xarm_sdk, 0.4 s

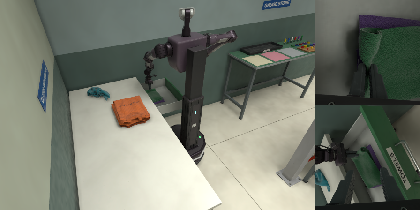R 329 -193 948, 45 59 -67, -41 -53 -74, 40. L 484 149 717, -25 2 -97, -97 5 25, 7. Base. Camera -1261 952 1921, 71 -36 -60, -47 -88 -3
right.set_servo_cartesian([329.5, -193.1, 947.7, -132.2, 0.1, -37.4])
right.set_gripper_position(306)
left.set_servo_cartesian([483.8, 148.9, 716.9, 165.5, 0.7, -92.9])
left.set_gripper_position(51)
base.move(0.0, 0.0, 0.0)

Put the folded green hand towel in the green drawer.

right.set_servo_cartesian([329.6, -193.1, 947.6, -132.2, 0.1, -37.4])
left.set_servo_cartesian([484.0, 148.7, 716.6, 165.6, 0.7, -92.9])
left.set_gripper_position(252)
base.move(-0.1, 0.0, 0.0)
